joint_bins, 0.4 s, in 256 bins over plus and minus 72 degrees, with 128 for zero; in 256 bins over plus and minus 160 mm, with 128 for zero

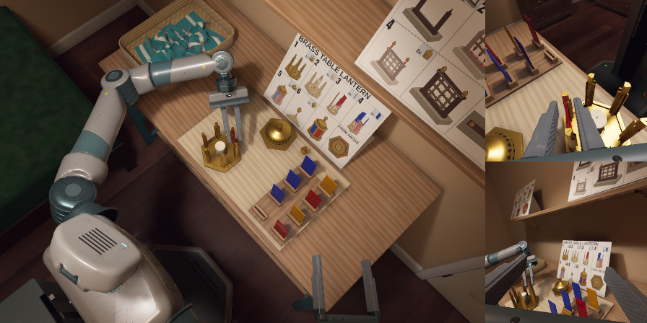R joints 23 33 41 137 -81 88 16, 470 -319 1198, 66 74 -7, 68 -64 -36, 128. L joints 66 45 -62 85 -61 93 -81, 573 194 940, -37 -63 -68, -86 51 0, 26. Torso joints 681. Base. Camera 212 -248 2166, 25 27 -93, 75 -67 0

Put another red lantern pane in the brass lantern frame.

128 128 128 128 128 128 128 255 128 131 130 149 128 115 150 52 128 128 128 128
